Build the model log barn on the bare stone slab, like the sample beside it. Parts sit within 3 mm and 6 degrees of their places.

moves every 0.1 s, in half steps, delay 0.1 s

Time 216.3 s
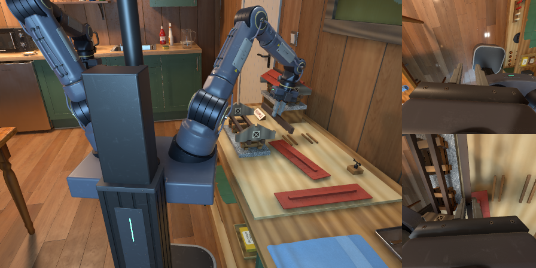C526 R577615532474597495595526518013e538512498 L379583535500600500600500490029e378499461

R408462503498502513500
R421468502498500511500
R437474504497500508500
R450480502498502506500
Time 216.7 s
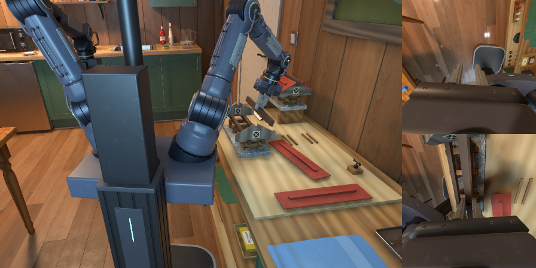C526 R558608533467594494593534516013e533506491 L379583535500600500600500490029e378499461

R464486503499502504500
R471492500
R478494500501500503500
R484496499501500503500
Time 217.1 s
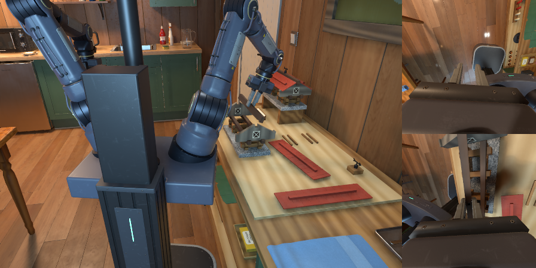C526 R551605534464593494592536515013e531504489 L379583535500600500600500490029e378499461

R491498499
R494502498
hold
R498502499
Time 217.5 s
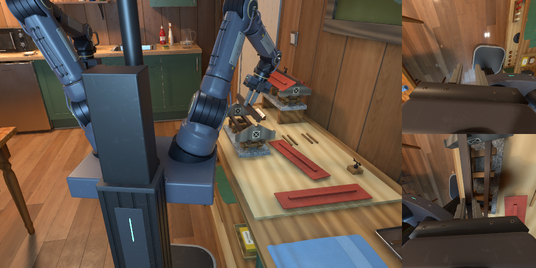C526 R549605534463593494592537515013e531504489 L379583535500600500600500490029e378499461

hold
R501502498
hold
hold
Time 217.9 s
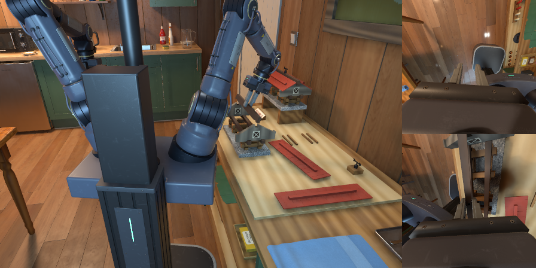C526 R549606534463593494592537515013e531505489 L379583535500600500600500490029e378499461

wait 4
R501500498
hold
hold
hold
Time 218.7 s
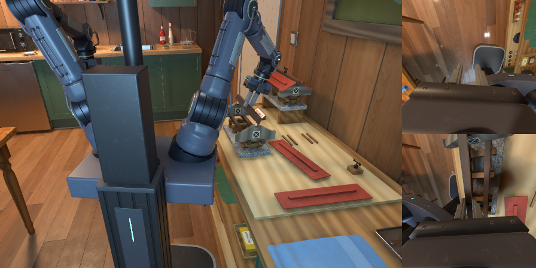C526 R550606534463593494592537515013e531505489 L379583535500600500600500490029e378499461

R499504497
R498510499
R498512499
R498510499
R501506498501500498500
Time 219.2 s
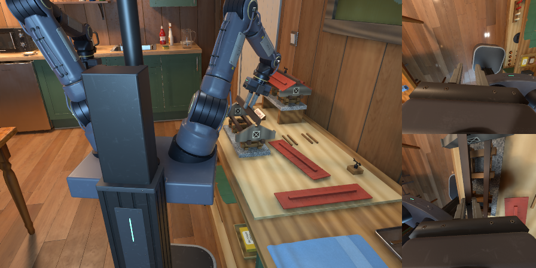C526 R549608534463593494592537515013e532505491 L379583535500600500600500490029e378499461

R502504497501500496500
R502502497502500489500
R501500498503500485500
R501500498505500479500
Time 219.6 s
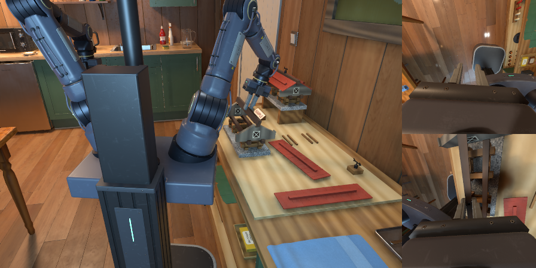C526 R550610534468595495593533515013e530504489 L379583535500600500600500490029e378499461

R500500500505500475500
R498500499506500473500
R498500499505500475500
R497502498504500476500
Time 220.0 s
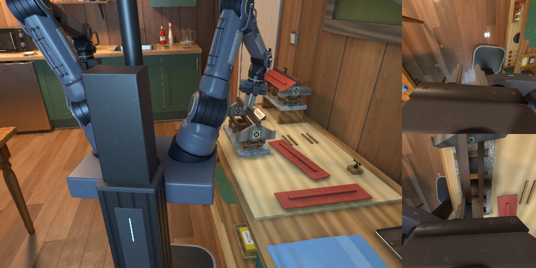C526 R549610534485599498598515516013e526501484 L379583535500600500600500490029e378499461

R497504498503500478500
R498504496503500485500
R498506496501500491500e485498504
R499506497
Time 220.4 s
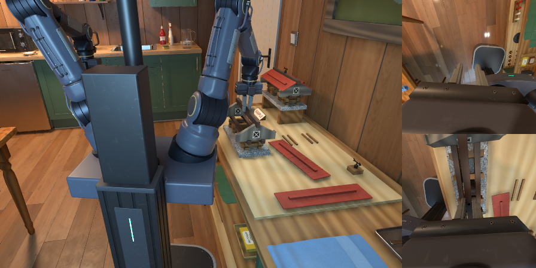C526 R549611534499600500599501516013e523500482 L379583535500600500600500490029e378499461

R498508499
hold
hold
hold
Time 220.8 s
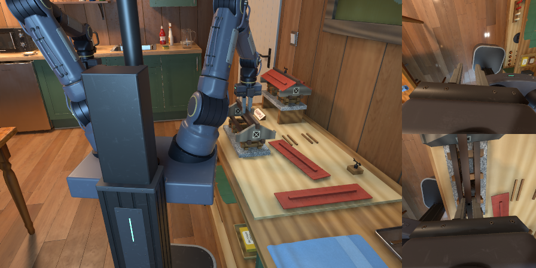C526 R549612534500600500599500516013e523500484 L379583535500600500600500490029e378499461

R499500497500500500513
hold
hold
hold
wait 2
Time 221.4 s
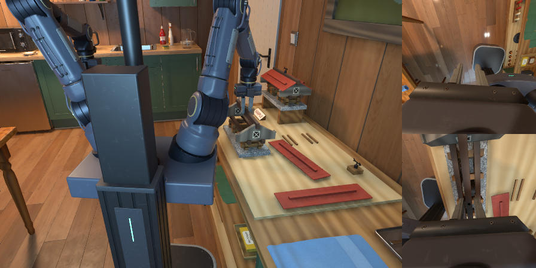C526 R549613534500600500599500516026e523500484 L379583535500600500600500490029e378499461

R501486498
R501466498
R510454485
R527456463500498500500
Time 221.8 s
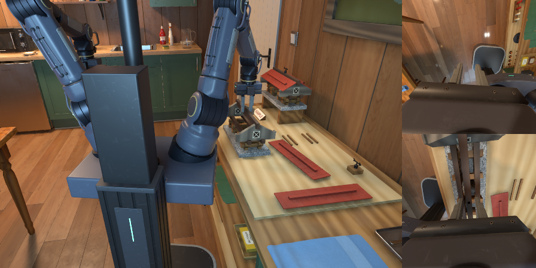C526 R549608534500600500599500516026e524499478 L379583535500600500600500490029e378499461

R545468444500496500500
R558486428500494500500
R568504418500494500500
R571512413500492500500
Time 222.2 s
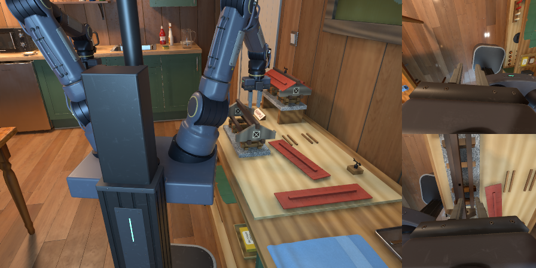C526 R559603522500600500598500519026e530498464 L379583535500600500600500490029e378499461

R569514412498492499500
R568514413498494499500
R570514414500494500500
R573512414501494498500
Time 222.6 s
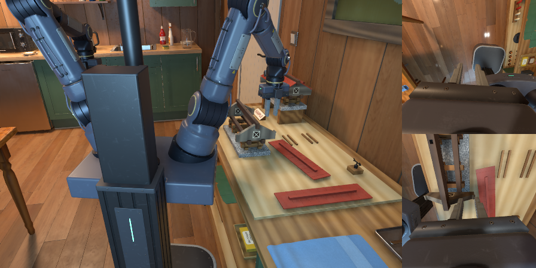C526 R574606504500600500597500524026e533499458 L379583535500600500600500490029e378499461

R571514413499494497500
R570514414498494499500
R571516413500492500500
R569518416500492500500
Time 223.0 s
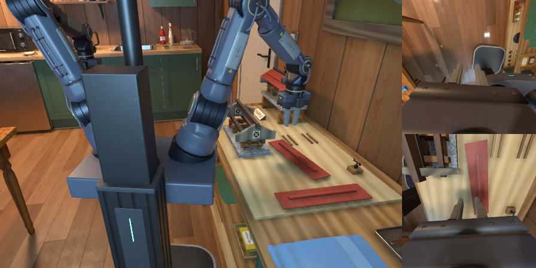C526 R589609486500600500596500528026e534500467 L379583535500600500600500490029e378499461

R564528423498494499500
R555542433498494499500
R540556448
R523562465501496498500
